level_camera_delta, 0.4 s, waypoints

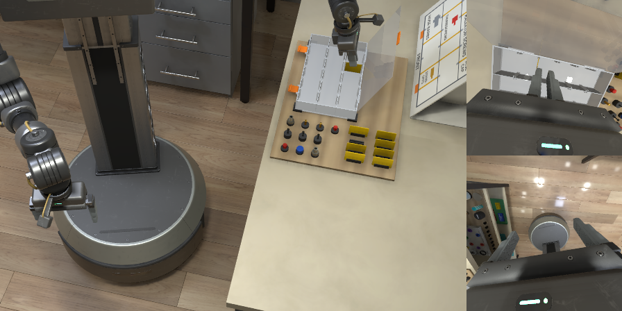R -376 1398 795, 0 100 0, -100 0 -8, 110. L 354 1474 1364, 27 96 -6, -22 0 -98, 12. Base. Camera 1554, 0 82 57, 100 -1 0

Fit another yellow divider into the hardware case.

R500500500 L477492336500500500503 B500500500
